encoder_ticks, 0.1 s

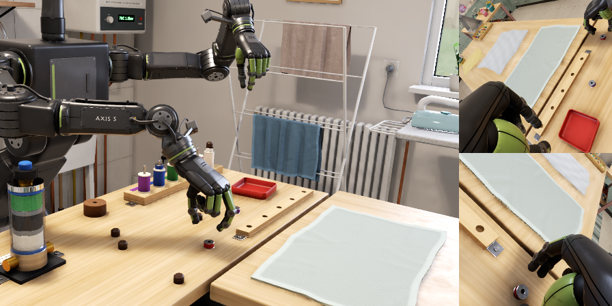R joints 83 30 -84 67 66 -57 31, 674 -166 55, 0 0 -100, 98 19 0, 42, tips 15 18 124, 24 75 125, 6 75 125, -10 40 66, -22 39 59. L joints 90 47 -52 95 82 -93 16, 521 221 282, 0 0 -100, -88 47 0, 8, tips 15 -30 125, 16 -64 126, 6 -43 74, -10 -40 66, -21 -39 59. Torso joints 385. Base. Camera 1220 -1014 476, -50 83 -26, 85 53 6
2997,2388,1093,2808,2794,1398,2400,42,15,18,124,24,75,125,6,75,125,-10,40,66,-22,39,59,3075,2588,1459,3127,2978,991,2230,8,15,-30,125,16,-64,126,6,-43,74,-10,-40,66,-21,-39,59,385,0,0,2048

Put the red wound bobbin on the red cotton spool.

2987,2383,1094,2784,2792,1412,2389,42,15,19,124,24,76,125,6,75,125,-10,40,65,-21,39,59,3076,2588,1459,3127,2978,991,2230,8,15,-30,125,15,-64,126,6,-43,74,-10,-40,66,-21,-39,59,385,0,0,2048
